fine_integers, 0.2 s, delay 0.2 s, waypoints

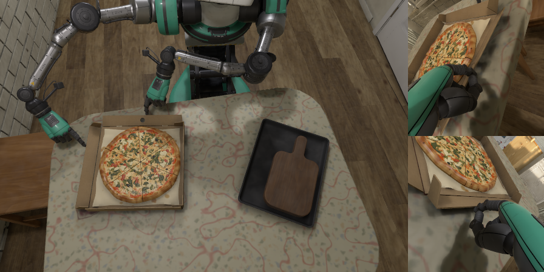R 544 -608 755, 12 3 -99, 73 68 11, 0, tips 33 78 94, 30 108 122, 6 40 64, -10 38 59, -22 37 54. L 409 -268 763, 5 6 -100, -80 60 0, 0, tips 33 -78 95, 27 -109 122, 5 -40 64, -10 -38 59, -22 -37 55. Camera 1021 -135 1725, -42 4 -90, 7 100 1
54362,-60801,75473,12158,27848,1143,0,3307,7768,9439,3046,10821,12194,551,4048,6377,-985,3776,5907,-2224,3706,5410,40940,-26793,76254,-13771,27499,467,0,3301,-7791,9477,2736,-10931,12185,523,-4050,6377,-967,-3760,5899,-2165,-3746,5452

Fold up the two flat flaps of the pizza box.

54299,-58550,76588,12219,27834,1121,0,3306,7762,9436,3036,11160,12010,549,4050,6367,-996,3702,5934,-2211,3708,5398,43276,-26802,77370,-13950,27406,450,0,3300,-7785,9474,2839,-11186,12002,520,-4051,6368,-974,-3766,5877,-2138,-3722,5494
